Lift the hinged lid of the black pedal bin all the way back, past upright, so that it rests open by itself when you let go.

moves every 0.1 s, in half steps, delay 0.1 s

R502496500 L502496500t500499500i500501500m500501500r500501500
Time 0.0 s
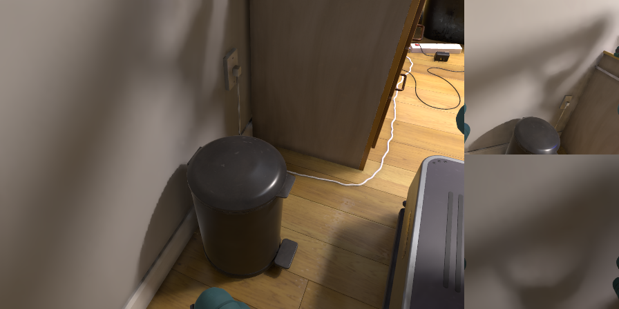C545 R534522448400507498498495600202t500381732i537616735m500616735r463616735e641411480 L521550282451507587581467548202t500620732i537383734m500383734r463383734e570435184

L505500509t500494500i500506500m500506500r500506500
L511508520498500498500t500488500i500512500m500512500r500512500
L517518537497498495500t500489500i500512500m500512500r500512500
L523524550495496491500t500490500i500511500m500511500r500511500
L530534567494496489500t500493500i500511500m500511500r500511500
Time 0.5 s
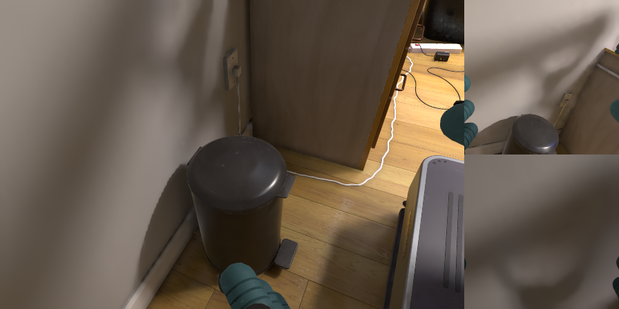C545 R534522448400507498498494600202t500381732i537616735m500616735r463616735e641411480 L524554288451510586579465550181t500607732i537397735m500397735r463397735e570438185

R504498501 L536544580492496487500t500494500i500511500m500511500r500511500
L539550589490496486500t500494500i500511500m500511500r500511500
L541552589490496484500t500493500i500511500m500511500r500511500
L541550589490498484500t500492500i500511500m500511500r500511500
L540552587490498484500t500491499i500511500m500511500r500511500
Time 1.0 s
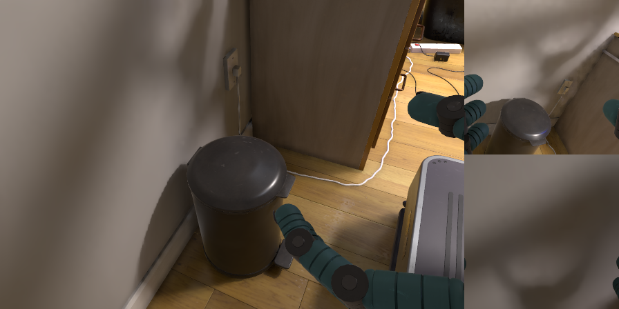C545 R534522448400507498498494600202t500381732i537616735m500616735r463616735e641411480 L532567308449520583573460555157t500598733i537413735m500413735r463413735e569448187

L540554587488498484500t500491499i500512500m500512500r500512500
L540556587489496482500t500491499i500505500m500505500r500505500
L537554589489496482500t500490500i500505500m500505500r500505500
L538556587488498484500t500490500i500503500m500503500r500503500
L538558587488498484500t500489500
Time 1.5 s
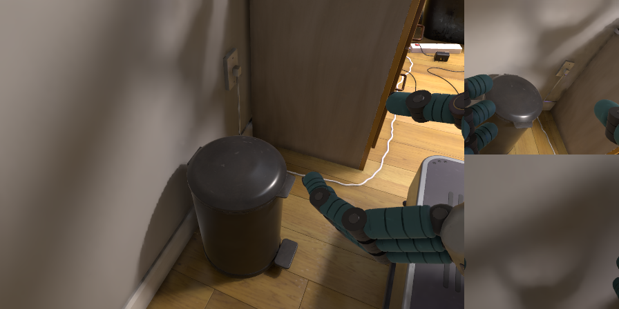C545 R534522448400507498498494600202t500381732i537616735m500616735r463616735e641411480 L543584333449534579565455561130t500584732i537425735m500425735r463425735e567469196

L534560584490496484500t500498500i500503500m500503500r500503500
L532560584490496484500t500491500i500507500m500507500r500507500
L532562582488496484500t500498500i500501500m500501500r500501500
L530564581488496484500t500494500i500502500m500502500r500502500e472562577
L531568579489496482500t500499500i500497500m500497500r500497500e476562579
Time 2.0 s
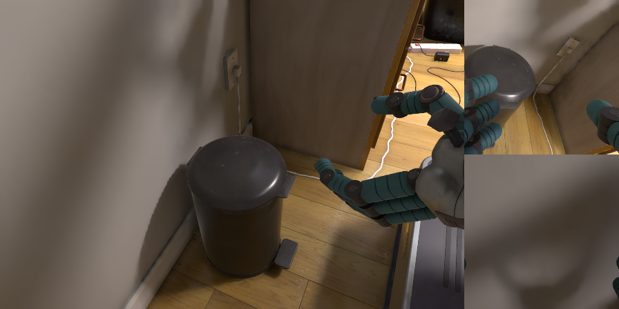C545 R534522448400507498498494600202t500381732i537616735m500616735r463616735e641411480 L551601355451546574557452567118t500576732i537429735m500429735r463429735e563488212

L527570577488496484500e477560584
L525572575488498484500e479556588
L520576572490498484500e483552588
L515582565490496484500e487548589
L508578554490496484500e490540581
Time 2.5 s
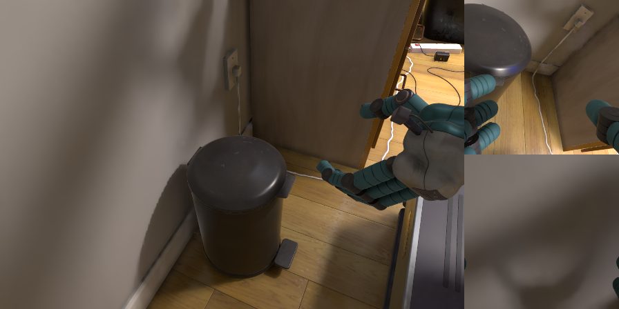C545 R534522448400507498498495600202t500381732i537616735m500616735r463616735e641411480 L556622374455557569548450572119t500575732i537427735m500427735r463427735e561504233

L504570539490496486500e490530567
L499556522491498491500e490518551
R500496498 L496542512493500493500e493510535
L491524503495500495500
hold
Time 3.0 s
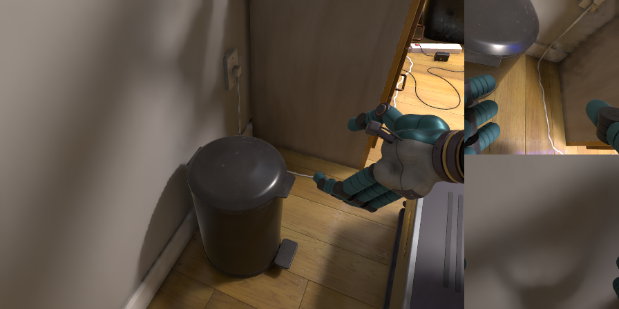C545 R534522448400507498498495600202t500381732i537616735m500616735r463616735e641411480 L556637381459564565543450575119t500575732i537427735m500427735r463427735e561510244

hold
hold
hold
hold
hold
L500496498
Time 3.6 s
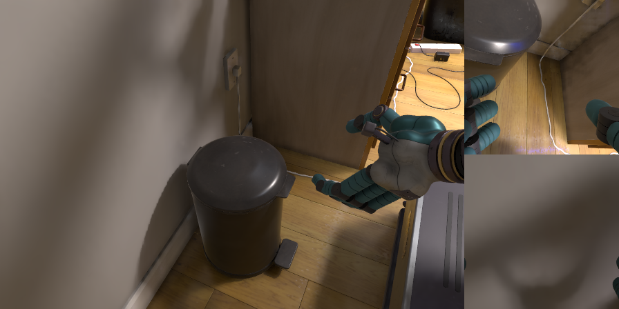C545 R534522448400507498498495600202t500381732i537616735m500616735r463616735e641411480 L556637380459564565543451576119t500575732i537427735m500427735r463427735e560510245

hold
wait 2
L483518506
L468540511500498500500
L464560513e520532529
L471566508500498500500e528538527
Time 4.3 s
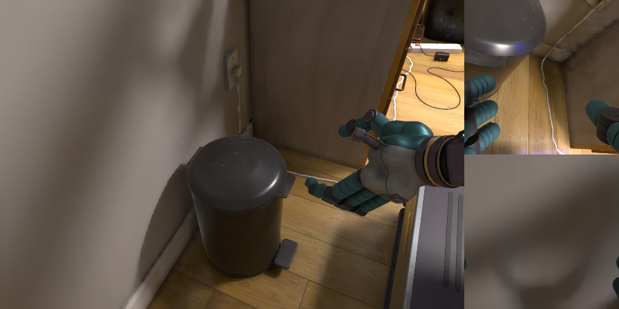C545 R534522448400507498498495600202t500381732i537616735m500616735r463616735e641411480 L551644383459564565542451576119t500575732i537427735m500427735r463427735e562513249

L473560504e524532526
L471544506e514522526
L471526508
L476512509
L485494506
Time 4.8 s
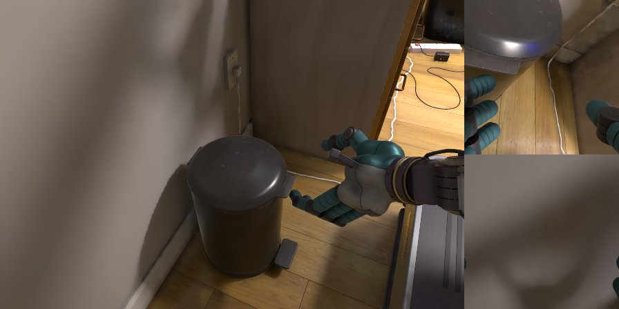C545 R534522448400507498498495600202t500381732i537616735m500616735r463616735e641411480 L544655385458564565542450576119t500575732i537427735m500427735r463427735e566519254

L493480503
L498466502
L498458500e479478491
L496442501e476472484
L492430501502500502500
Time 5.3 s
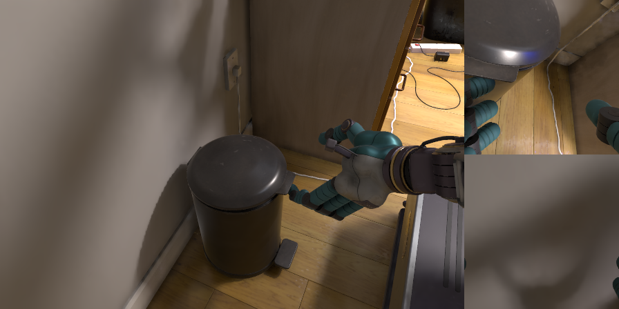C545 R534522448400507498498495600202t500381732i537616735m500616735r463616735e641411480 L543647385458565564541451577119t500575732i537427735m500427735r463427735e560513252

L487416506
L480410509503502505500e460452486
L470404514503504507500i500501500e462450486
L463406517503504507500e461448490
L454406521505502507500e458446498
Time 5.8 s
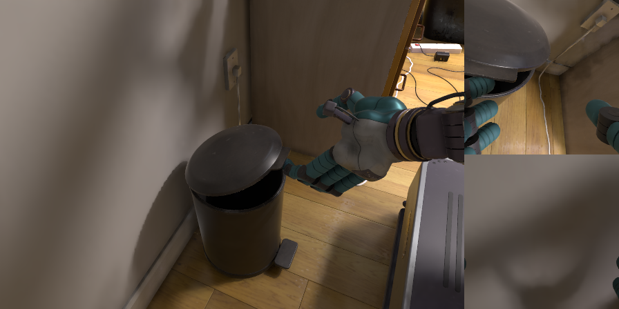C545 R534522448400507498497495600202t500381732i537616735m500616735r463616735e641411480 L537625388457563565544451576119t500575732i537426735m500427735r463427735e549500249

L450410525505502507500i500502500e459446502
L445418526e463448505
L441422530503502507500e464448509
L437428531503504507500e468452513
L432430532505504507500
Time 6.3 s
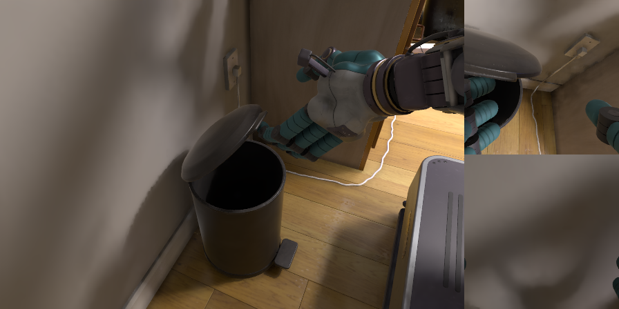C545 R534522448400507498498495600202t500381732i537616735m500616735r463616735e641411480 L523604395456560567547452574119t500575732i537427735m500427735r463427735e539485251

L428436532
L426442535503502505500e472458522
L424450537503502507500e478468523
L424458535503502507500e482474526
L426464533503502507500e486480528
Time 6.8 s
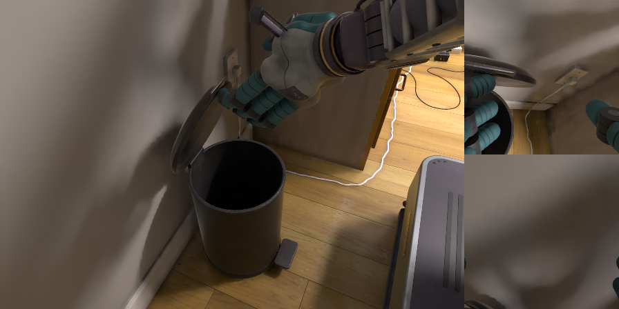C545 R534522448400507498498495600202t500381732i537616735m500616735r463616735e642411480 L504591405455556569550451572119t500575732i537428735m500427735r463427735e532474257

L430472532e490488527
L439482527501500504500e489490531
L448486524i500499500e486484538
L457492520e483476544
L463494517e488480539
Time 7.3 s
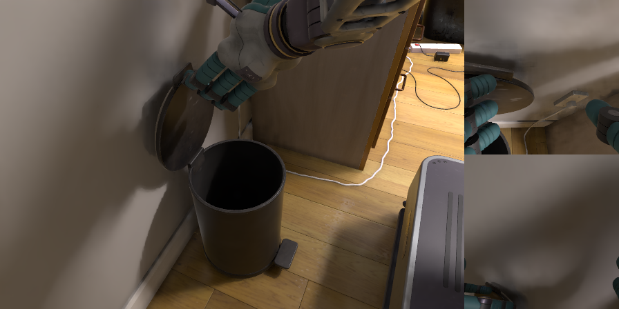C545 R534522448400507498498495600202t500381732i537616735m500616735r463616735e642411480 L488587413454554570551451571119t500575732i537428735m500427735r463427735e528468265

L474496510e491486531
L481494507e492486527
L490496502e492486525
L493496503e492484523
hold
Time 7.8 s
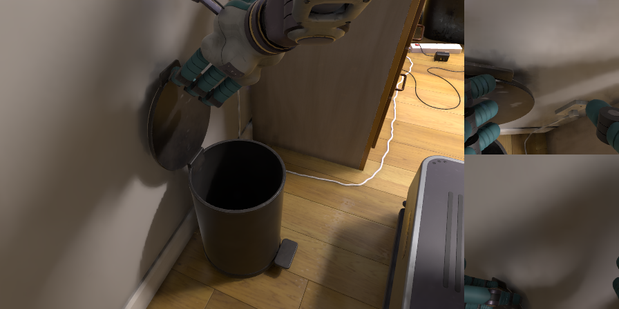C545 R534522448400507498498495600202t500381732i537616735m500616735r463616735e642411480 L484587415454554570551451571119t500575732i537428735m500427735r463427735e526464271

hold
hold
hold
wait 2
L518496489t500506500i500494500m500494500r500494500
L538494477t500511500i500488500m500489500r500489500
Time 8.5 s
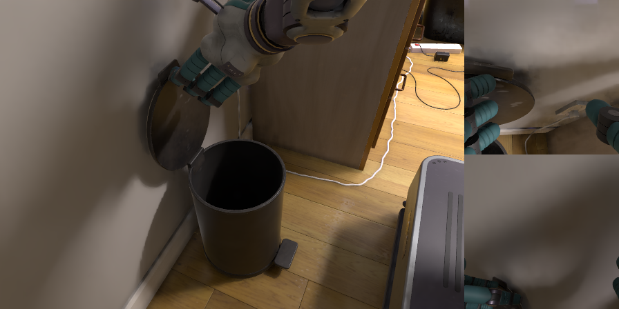C545 R534522448400507498498495600202t500381732i537616735m500616735r463616735e642411480 L484587415454555570551452571119t500575732i537428735m500427735r463427735e526464272

L560488463t500516500i500484500m500484500r500484500e505502466
L572482452t500518500i500482500m500482500r500482500e507500453
L577478443t500519500i500482500m500482500r500482500e508496447
L575472443t500519500i500484500m500484500r500484500e508492445
L572470440t500520500i500482500m500487500r500487500e509490443
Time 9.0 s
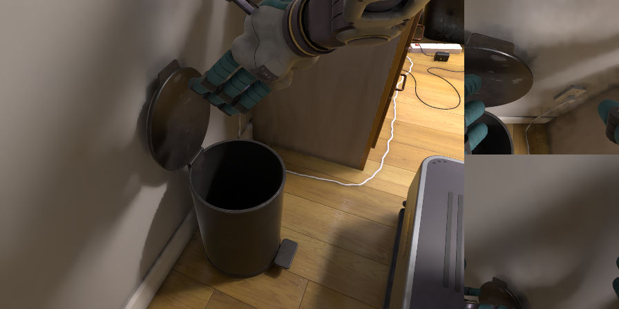C545 R534522448400507498498495600202t500381732i537616735m500616735r463616735e642411480 L500583403454555570551452572166t500597732i537403735m500403735r463403735e527461260

L565466441t500519500i500490501m500488501r500488501e511490441
L558468448t500511500i500491500m500491500r500491500
L547470455t500505500i500493499m500491499r500491499
L536478465t500503499i500494499e509494465
L522482475
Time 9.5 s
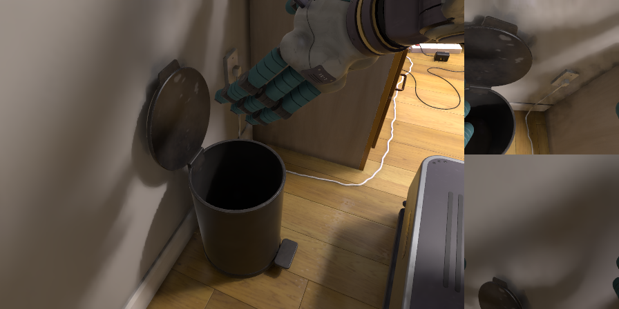C545 R534522448400507498497495600202t500381732i537616735m500616735r463616735e641411480 L515576390454555570551452572202t500617732i537385735m500386735r463386735e528456248

L512490488
Lt500501500m500499500r500499500
hold
hold
hold
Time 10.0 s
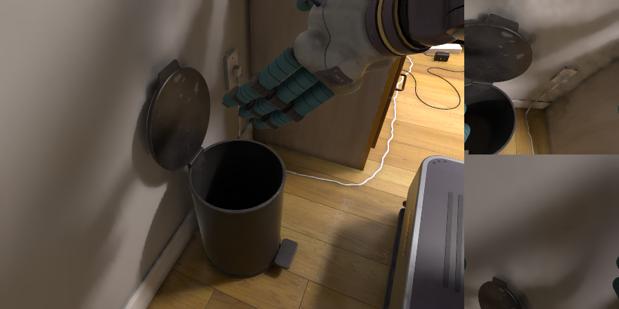C545 R534522448400507498498495600202t500381732i537616735m500616735r463616735e641411480 L517575387454555570551452571202t500620732i537383734m500383734r463383734e529456246

L502496498
L502494498
hold
hold
hold
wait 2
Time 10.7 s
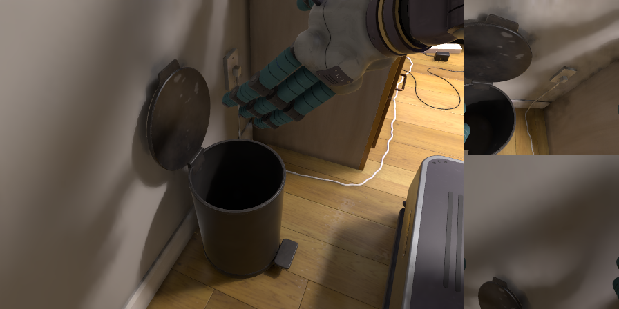C545 R534522448400507498498495600202t500381732i537616735m500616735r463616735e641411480 L517574387454555570551452571202t500620732i537383734m500383734r463383734e529456246

L502496498
hold
hold
hold
hold
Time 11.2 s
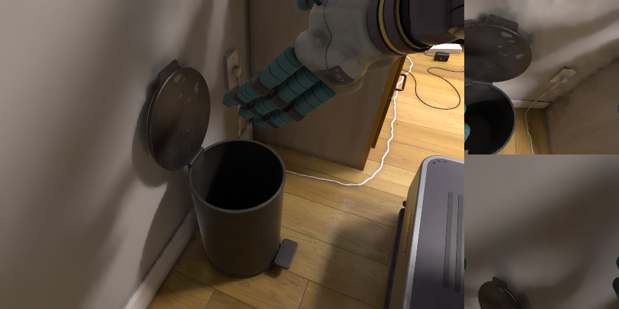C545 R534522448400507498498495600202t500381732i537616735m500616735r463616735e641411480 L517574387454555570551452571202t500620732i537383734m500383734r463383734e529456246

done
